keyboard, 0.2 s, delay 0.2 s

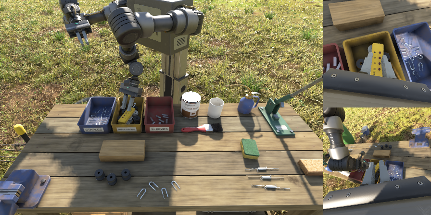R -376 311 864, 43 45 -79, -90 11 -42, 13. L -185 599 713, -27 82 -50, -88 -1 47, 24. Camera 711, 0 64 77, 100 0 0

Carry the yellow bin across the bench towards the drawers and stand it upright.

R> d6 f45 s6 i1 e4 j1 L> d6 f2 s10 e8 j1
